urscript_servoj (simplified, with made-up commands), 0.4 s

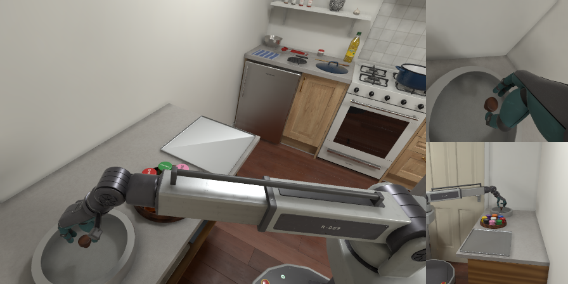R joints -7 94 218 -2 -57 3, 850 111 952, 0 0 -100, 100 9 0, 45, tips 15 17 122, 23 77 123, 6 78 123, -9 31 78, -19 32 70. Torso joints 600. Camera 508 419 1565, 5 -80 -60, -99 -13 9
servoj([-0.1239, 1.6454, 0.218, -0.0287, -1.0000, 0.0454])
rq_move(131)
set_thumb([0.015, 0.017, 0.122])
set_index([0.023, 0.077, 0.123])
set_middle([0.006, 0.078, 0.123])
set_ring([-0.009, 0.031, 0.078])
set_little([-0.019, 0.032, 0.070])
set_torso([0.600])

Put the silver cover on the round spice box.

servoj([-0.1232, 1.6229, 0.217, -0.0287, -0.9765, 0.0455])
rq_move(130)
set_thumb([0.015, 0.018, 0.122])
set_index([0.023, 0.078, 0.123])
set_little([-0.017, 0.033, 0.071])
